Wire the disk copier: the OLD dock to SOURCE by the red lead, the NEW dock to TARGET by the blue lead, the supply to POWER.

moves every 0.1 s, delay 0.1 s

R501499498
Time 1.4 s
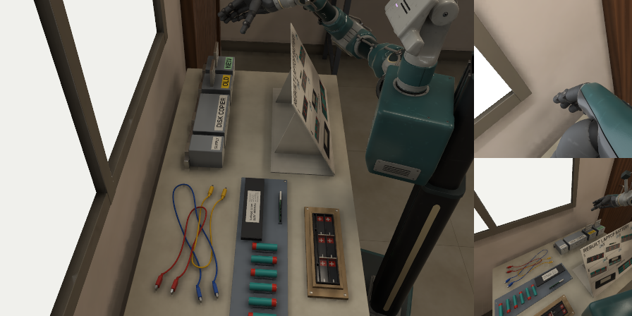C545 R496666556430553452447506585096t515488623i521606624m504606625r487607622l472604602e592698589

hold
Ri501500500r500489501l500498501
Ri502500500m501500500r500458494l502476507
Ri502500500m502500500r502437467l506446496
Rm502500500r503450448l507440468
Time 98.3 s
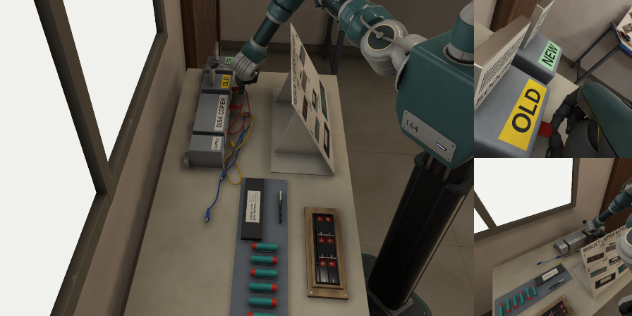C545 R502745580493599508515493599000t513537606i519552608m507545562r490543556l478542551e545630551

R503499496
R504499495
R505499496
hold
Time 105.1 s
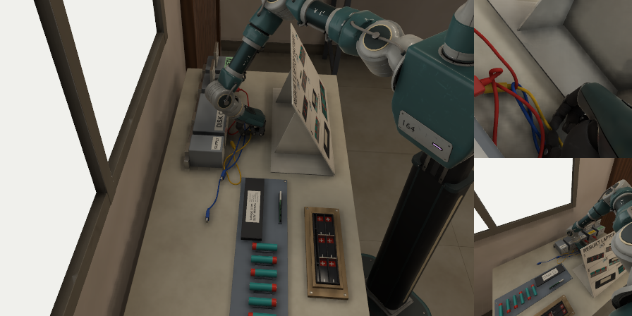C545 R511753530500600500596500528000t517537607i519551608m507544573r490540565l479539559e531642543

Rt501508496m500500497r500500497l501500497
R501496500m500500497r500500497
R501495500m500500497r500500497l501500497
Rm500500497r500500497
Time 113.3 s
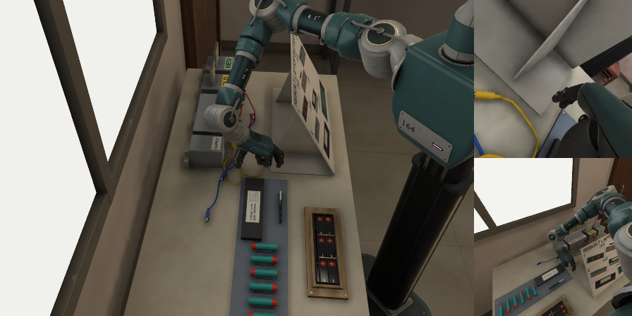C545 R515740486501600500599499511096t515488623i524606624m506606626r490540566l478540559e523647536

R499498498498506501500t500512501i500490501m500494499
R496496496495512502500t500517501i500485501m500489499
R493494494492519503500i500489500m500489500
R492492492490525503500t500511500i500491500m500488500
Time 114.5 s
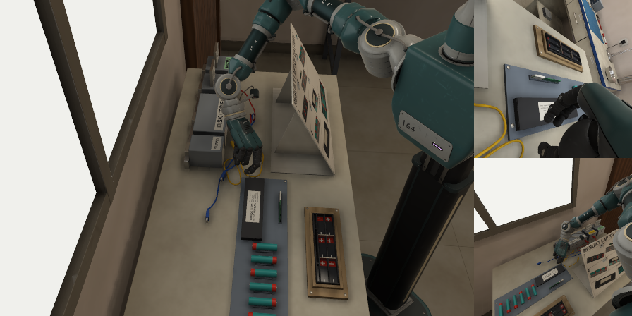C545 R502732477476594476562496422022t515528624i524564626m506566625r490540566l478540559e539635548

R487493493492531500500m500499500e514498507
R486493492493531499500t501503499i500497499m500498499r500500499l501500500e512499506
R486494492494531497500t500501500i500499500m500499500r499500500
R486495491494530496500t500502500i500499500m500498500
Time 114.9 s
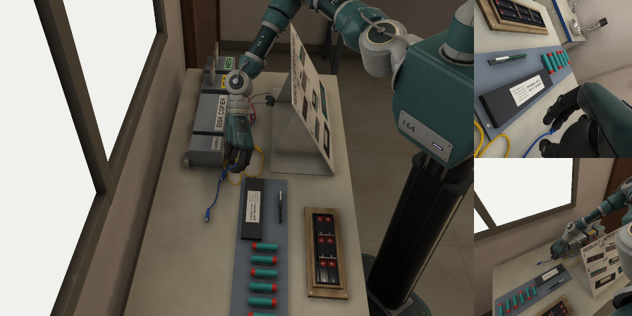C545 R497730474469592478528487405017t515530624i524562625m506563625r490540566l479540559e543634551

R485496490495530495500t501506498i499497499m500497499r500500498l500500499
R485497489496531493500t500501500i500501500m500499500r501500500l500499501
R486498487496530492500m500501500
R487499485497530491500r500500501
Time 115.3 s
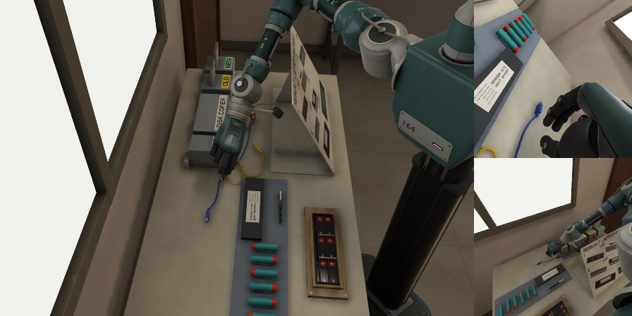C545 R490729470470594486478479405015t515532624i524562625m506562625r491540566l479539560e543635550

R487500483497530490500
R487501482498529489500t500499500
R486502482500529488500
R488503483501529487500
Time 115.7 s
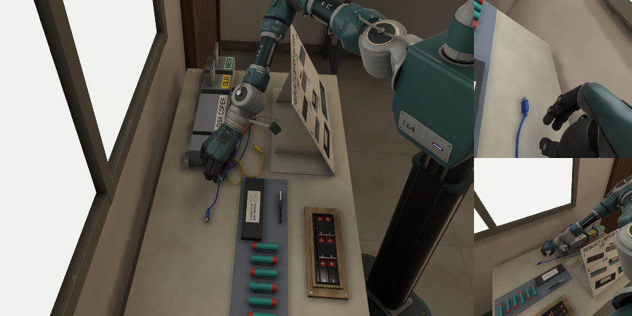C545 R484730463482598494438484423017t515531624i524563625m506563625r490540566l479539560e535639546

R489503485503528487500
R488502487504528487500
R488502487505527486500
R488503488506527485500
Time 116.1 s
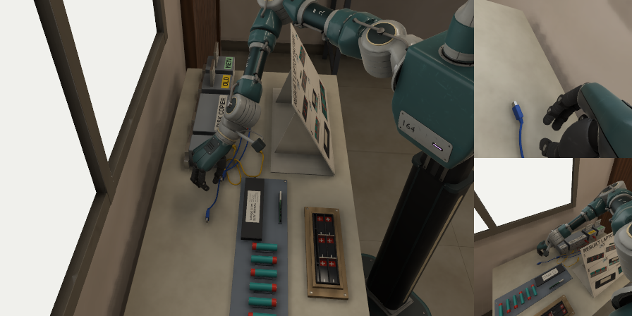C545 R480732458501600502411502454017t515531624i524563625m506563625r490540566l479539560e525644538

R488505490507527485500
R487506490507527485500
R488511491508525485500
R489515491507522487500
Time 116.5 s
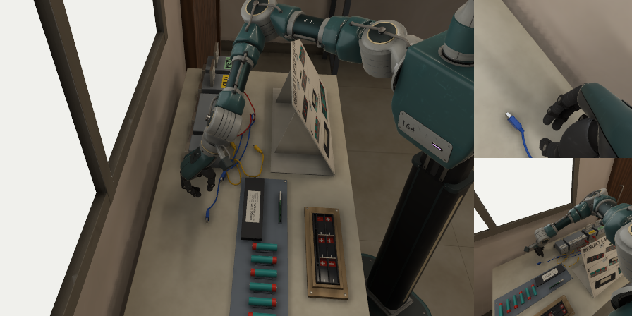C545 R475735454525597506404526491017t515531624i524563625m506563625r490540566l479539560e514650526

R493517493505515491500
R497516496503508496500
R500510498
hold
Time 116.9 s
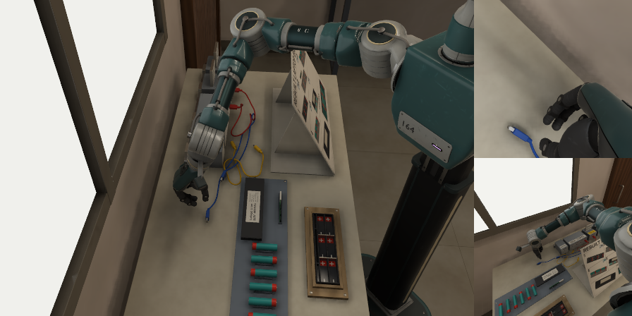C545 R473741452535593506406535506017t515531624i524563625m506563625r490540566l479539560e510654518

hold
R501499500500500500500
hold
hold
hold
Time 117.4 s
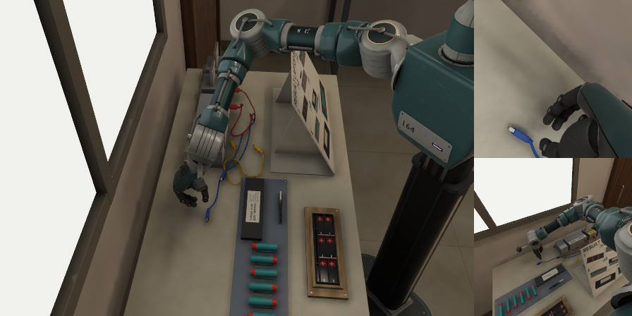C545 R473741452535594506406535506017t515531624i524563625m506563625r490540566l479539560e510654518

R501500497
R501501495
R502502494500499500500
R501502495
R501501495
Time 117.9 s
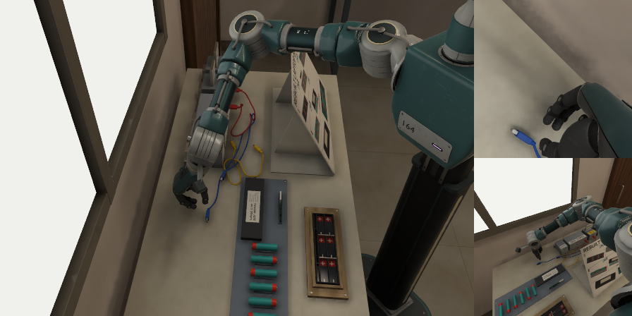C545 R473742450535593507406535506017t515531624i524563625m506563625r490540566l479539560e509655516

R501501494
R502502494
R502503495
R501502497
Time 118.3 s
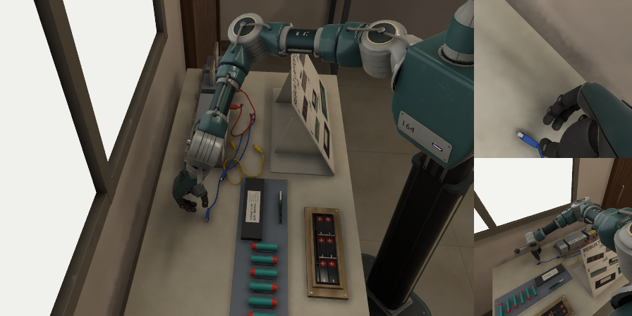C545 R473743448535593507406535505017t515531624i524563625m506563625r490540566l479539560e509656514

R501502498
R501502498
R501502499
R501502499
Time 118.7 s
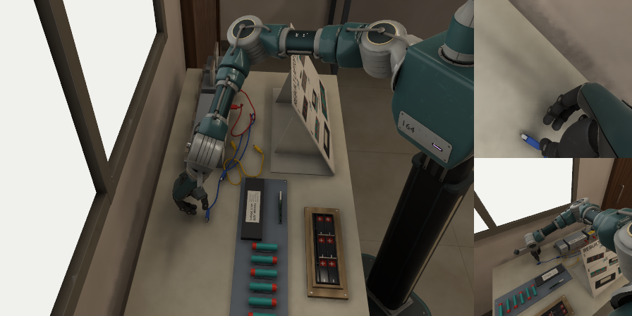C545 R473744447535593507406535505017t515531624i524563625m506563625r490540566l479539560e508657514

R501503500
R502503500
R502503500
R501503499
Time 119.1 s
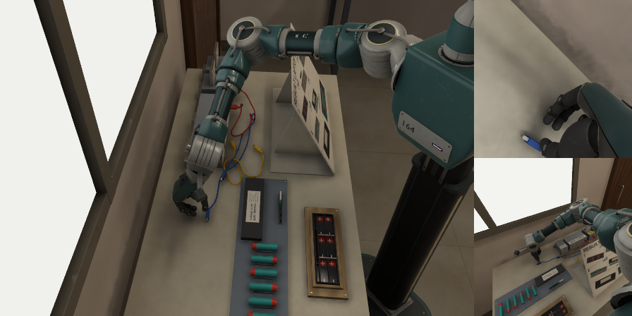C545 R473746447535593507406535506017t515531624i524563625m506563625r490540566l479539560e508657513

R501503499
R501503500
R501503500
R502499500
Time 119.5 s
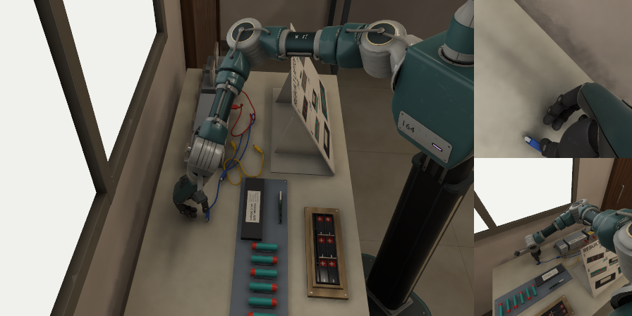C545 R473747447535594506406535505018t515530624i524563625m506563625r490540566l479539560e508658513

R502499500
hold
hold
hold
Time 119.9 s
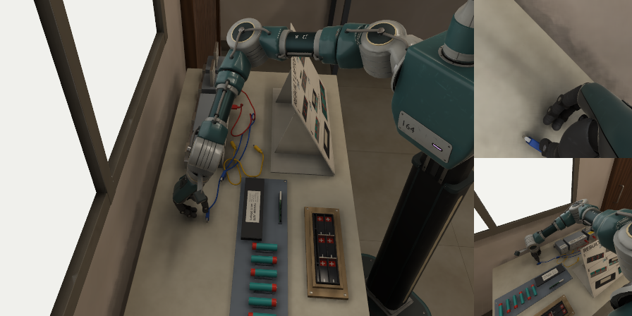C545 R473747447535593507406535505018t515530624i524563625m506563625r490540566l479539560e508658513

hold
R502500500
R503501500t500501501
R504501500
R506501500
R508502500
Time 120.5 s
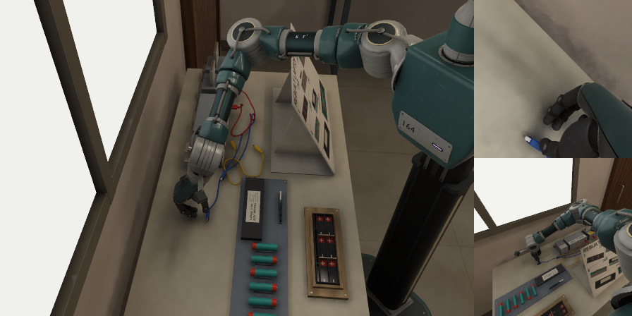C545 R474746447535594506406535506017t515531625i524563625m506563625r490540566l479539560e508658513

R510503500
R510503500t501501500
R510504500
R509504500t501502499
